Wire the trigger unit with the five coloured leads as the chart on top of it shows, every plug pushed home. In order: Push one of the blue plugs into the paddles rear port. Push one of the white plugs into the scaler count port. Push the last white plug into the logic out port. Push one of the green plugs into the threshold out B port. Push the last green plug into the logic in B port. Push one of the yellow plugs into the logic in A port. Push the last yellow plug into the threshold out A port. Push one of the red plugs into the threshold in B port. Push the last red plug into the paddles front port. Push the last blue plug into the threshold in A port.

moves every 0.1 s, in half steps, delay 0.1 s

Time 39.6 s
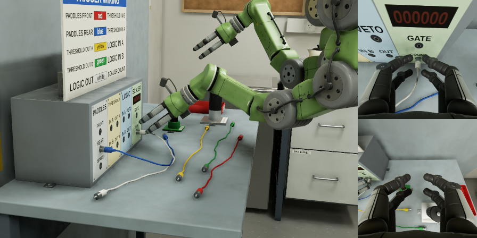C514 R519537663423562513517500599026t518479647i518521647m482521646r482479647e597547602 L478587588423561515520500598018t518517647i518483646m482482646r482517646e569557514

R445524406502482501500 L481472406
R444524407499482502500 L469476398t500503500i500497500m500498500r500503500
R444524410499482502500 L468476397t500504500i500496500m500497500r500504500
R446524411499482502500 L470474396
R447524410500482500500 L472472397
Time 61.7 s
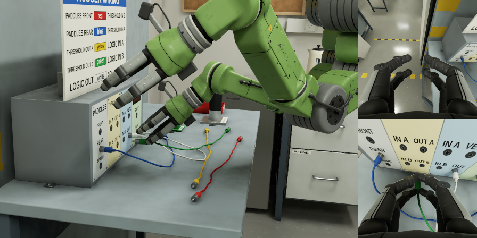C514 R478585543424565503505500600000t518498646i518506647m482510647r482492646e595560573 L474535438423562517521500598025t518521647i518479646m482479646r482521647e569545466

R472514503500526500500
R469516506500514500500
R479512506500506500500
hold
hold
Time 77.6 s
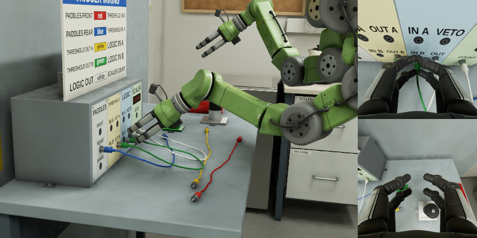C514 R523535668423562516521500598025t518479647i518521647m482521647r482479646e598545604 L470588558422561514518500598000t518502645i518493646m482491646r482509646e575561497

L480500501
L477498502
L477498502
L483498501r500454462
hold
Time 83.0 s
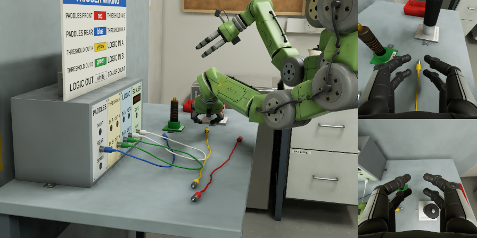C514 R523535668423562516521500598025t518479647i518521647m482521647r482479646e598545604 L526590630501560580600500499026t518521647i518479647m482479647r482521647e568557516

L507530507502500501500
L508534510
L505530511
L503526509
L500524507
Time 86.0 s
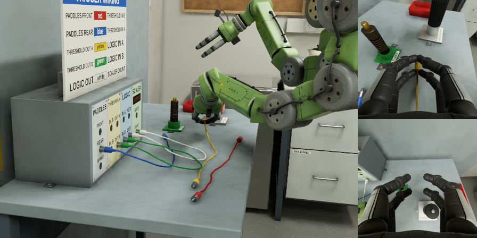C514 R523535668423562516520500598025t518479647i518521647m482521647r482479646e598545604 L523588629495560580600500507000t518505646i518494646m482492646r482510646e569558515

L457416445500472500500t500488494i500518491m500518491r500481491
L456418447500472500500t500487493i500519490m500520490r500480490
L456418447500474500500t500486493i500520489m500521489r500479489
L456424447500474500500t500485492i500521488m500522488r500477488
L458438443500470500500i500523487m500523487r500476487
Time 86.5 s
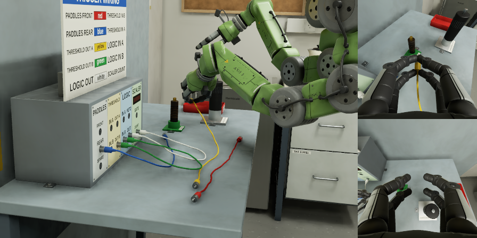C514 R523536668423562516520500598025t518479647i518521647m482521647r482479646e598545604 L511567615476560577595500530000t518504646i518494646m482492646r482510646e571554508

L461462436499466502500t500484491i500524486m500524486r500475486
L461486428499464502500t500483491i500525486m500526486r500474486
L462504427500462500500t500482490i500526485m500527485r500473485
L463514430500462500500t500481490i500527484m500528484r500472484
L463518430499462502500t500481489i500528483m500529483r500471483
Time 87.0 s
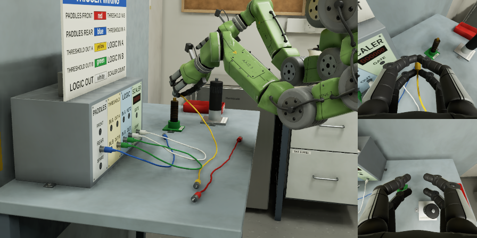C514 R523535668423562516520500598025t518479647i518521647m482521647r482479646e598545604 L500562597454560565581500558000t518504646i518494646m482492646r482510646e574553502

L461518428499462502500t500480488i500529482m500530482r500469482
L461518428500462500500t500479488i500530481m500531481r500468481
L463520430500462500500t500478487i500531480m500532480r500467480
L463518430500462500500t500478486i500532478m500533478r500466478
L464518428500462500500t500477485i500533477m500534477r500465477
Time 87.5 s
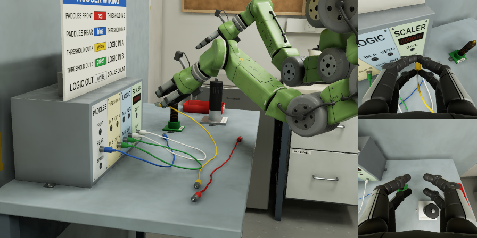C514 R523535668423562516520500598025t518479647i518521647m482521647r482479646e598545604 L489567578434560546557500582000t518504646i518494646m482492646r482510646e578556496

L464514428499462502500t500476485i500534477m500535477r500464477
L466512429499462502500t500476484i500535475m500536475r500463475
L468510433500464500500t500475483i500536474m500537474r500462474
L467512445500470500500t500474483i500537473m500538473r500461473
L466516468499480502500t500474482i500538472m500539472r500461472
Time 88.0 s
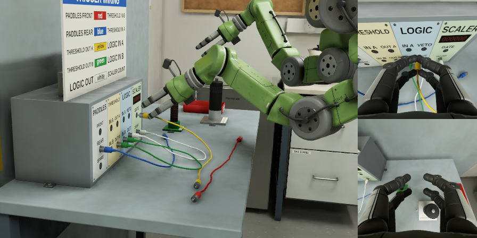C514 R523535668423562516521500598025t518479647i518521647m482521647r482479646e598545604 L479571560423560522528500596000t518503645i518494646m482492646r482510646e579557494

L471516486499490502500t500473482i500539471m500540471r500460471
L486510496500496500500t500473481i500539470m500540470r500459470
Lt500472481i500540469m500541469r500458469
Lt500471480i500541468m500542468r500457468
Lt500471478i500542466m500543466r500456466
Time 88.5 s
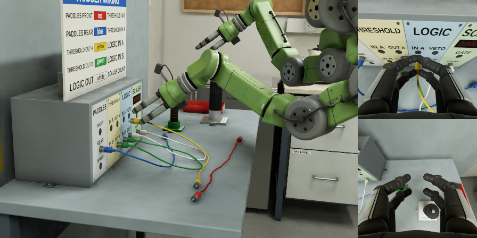C514 R523536668423562516521500598025t518479647i518521647m482521647r482479646e598545604 L474573557422560517521500598000t518503645i518494646m482492646r482510646e577557495

Lt500470478i500542465m500543465r500456465
Lt500469477i500543464m500544464r500455464
Li500544463m500545463r500454463
Lt500469477i500545462m500546462r500454462
L499498497t500468475i500545460m500546460r500453460
L496496499498500499500
L493494500
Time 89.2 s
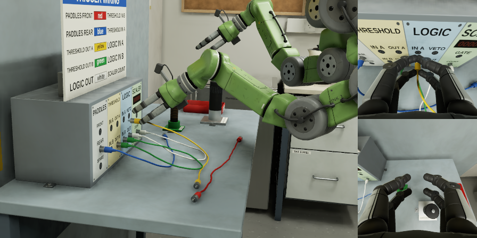C514 R523535668423562516521500598025t518479647i518521647m482521647r482479646e598545604 L474573557422560517521500598000t518503645i518494646m482492646r482510646e577557495

L487496501
L488500499
L488498499
L490498501
L490498501
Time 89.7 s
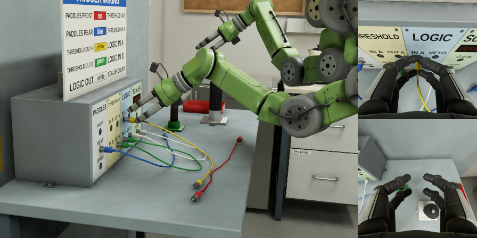C514 R523535668423562516521500598025t518479647i518521647m482521647r482479646e598545604 L471573558422560516521501598000t518503645i518494646m482492646r482510646e574557497

L486498500
L480498501
L479498503502498501500
L476500503
L476500503
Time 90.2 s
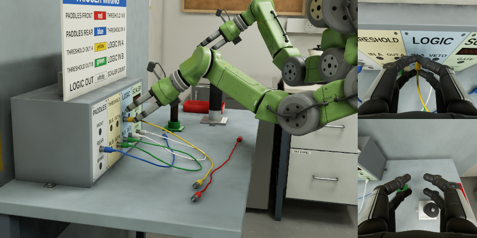C514 R524535668423562516521500598025t518479647i518521647m482521647r482479646e598545604 L469573558422561516520501598000t518503645i518494646m482492646r482510646e572556499

hold
hold
hold
L491498499
L499498497t500469476i500545461m500546461r500453461
L501498498t500478484i500535474m500537473r500462473
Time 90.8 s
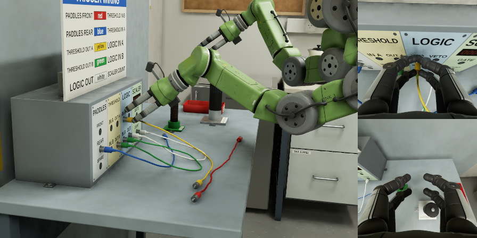C514 R524535668423562516521500598025t518479647i518521647m482521647r482479646e598545604 L469573558423561516520501598000t518503645i518494646m482492646r482510646e572556499

Lt500497496i500511493m500513492r500485492
L499498497t500512501i500492500m500494500r500505500
Lt500513502i500488502m500490501r500508501
Lt500510502i500489502m500489501r500509501
Lm500492501r500508501
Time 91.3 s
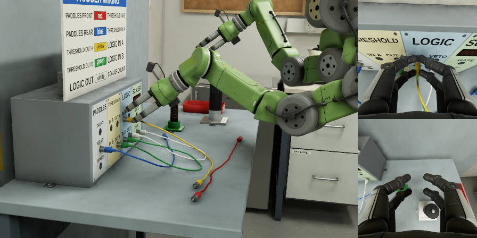C514 R523535668423562516521500598025t518479647i518521647m482521647r482479646e598545604 L468573558422560516520500598005t518512645i518490645m482489646r482513646e572556499

Lm500498500r500502500
hold
Lr500498500
Lm500501500
hold
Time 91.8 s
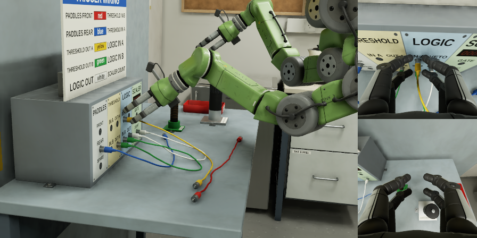C514 R523535668423562516521500598025t518479647i518521647m482521647r482479646e598545604 L468573558422560516520500598017t518517647i518483646m482482647r482518647e572556498

hold
R487510472500488500500 L518480491
R472524445500476500500 L532462481
R462534424500468500500 L517458453
R457538416500466500500 L489468426
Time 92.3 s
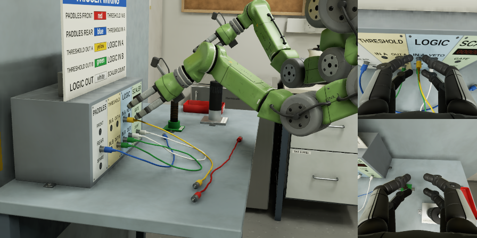C514 R519539661422562508510500600025t518479647i518521647m482521647r482479646e598546602 L472568556422560516520500598017t518517647i518483646m482483647r482517647e575556497

R452540413500462500500 L469474405
R449540414500462500500 L462478398t500503500i500497500m500498500r500502500
R451540415500462500500 L463476396t500504500i500496500m500496500r500504500
R454540414500462500500 L469476395500500500500i500496500
R459538413500462500500 L474474394
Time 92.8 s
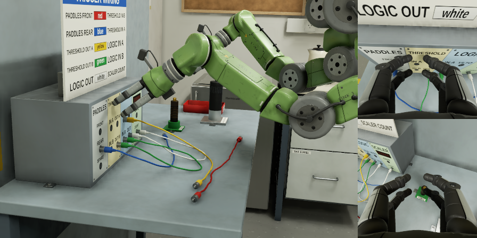C514 R506550638424563482477500597025t518479647i518521647m482521647r482479646e596549598 L464561531422560516521500598023t518520647i518481646m482481647r482519647e576555490

R462536410500462500500 L475474392498500499500
R467534406500464500500 L474472394
R472532402500464500500 L474472394
R480530400498466499500 L476472395
R485526399500466500500 L477472394
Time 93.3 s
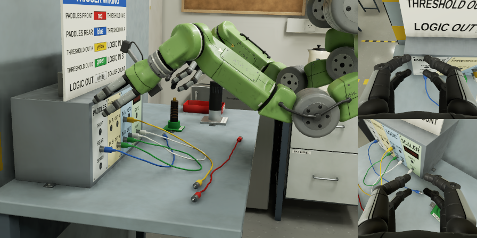C514 R497560613435563458446499584025t518479647i518521647m482521647r482479646e593551595 L457555503422561517521500598025t518521647i518479647m482479647r482521647e574552486

R494524397500468500500 L482470394
R499520396500470500500 L487470393
R507518396500472500500 L494470393501500498500
R512518395500474500500 L504470392
R517518396498476499500 L518468394
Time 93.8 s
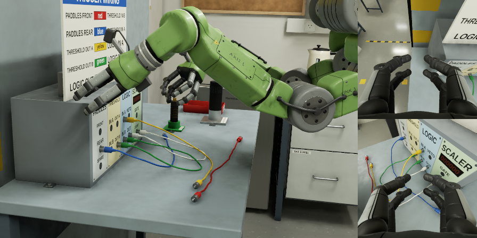C514 R496566585448564443425499566025t518479647i518521647m482521647r482479646e593553589 L453547475423561517522499598025t518521647i518479647m482479647r482521647e568548479

R518520397498478499500 L532468398
R522524399500480500500 L546468406
R523528400500482500500 L557470411
R527530402500484500500 L564472418
R528532403500486500500 L564474425
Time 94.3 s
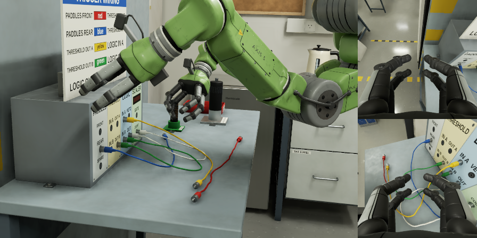C514 R501572557460564435414500552025t518479647i518521647m482521647r482479646e598556583 L464539450423561517521500598025t518521647i518479647m482479647r482521647e568543472

R530536405500488500500 L554478440
R532538406498490499500 L539484456
R532538408498492499500 L522492478
R532540408500492500500
R532538408499492502500
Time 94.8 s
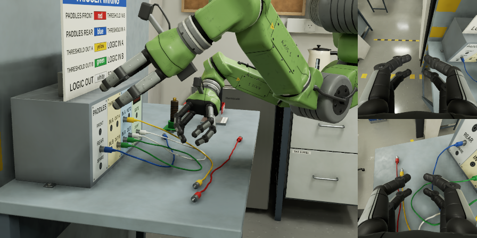C514 R509583532467565431410500543025t518479647i518521647m482521647r482479646e604560580 L474536438423561517521500598025t518521647i518479647m482479647r482521647e571540468

R530534415499492502500
R525528433500494500500
R520520451500496500500
R512510474
hold
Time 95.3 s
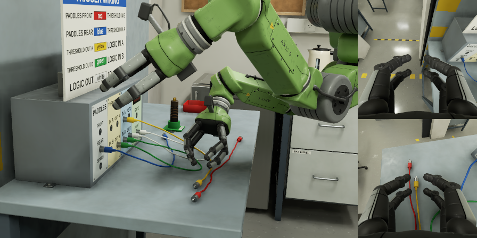C514 R516590513471565430408500538025t518479647i518521647m482521647r482479646e607562579 L474536438423562517521500598025t518521647i518479647m482479647r482521647e571540468

hold
hold
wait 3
R503500502 L503498502
R502500504 L505496503
hold
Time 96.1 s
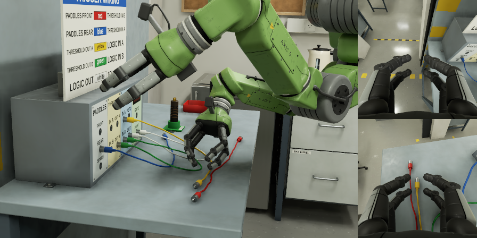C514 R516591513471565430408500538025t518479647i518521647m482521647r482479646e607562579 L474536438423562517521500598025t518521647i518479647m482479647r482521647e571540468

hold
hold
R500512500t500505500i500495500m500495500r500505500
R498524499
R498532496t500502500i500499500m500498500r500502500
R498530496t500507497i500489496m500489496r500511496
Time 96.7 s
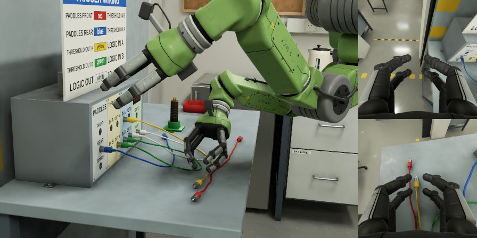C514 R515593513471565430408500538019t518483647i518518647m482518647r482482647e607563579 L474535438423562517521500598025t518521647i518479647m482479647r482521647e571540468

R501528496t500501500i500499500m500499500r500501500
R500524493 L503498502
R502516487
R503506485
hold
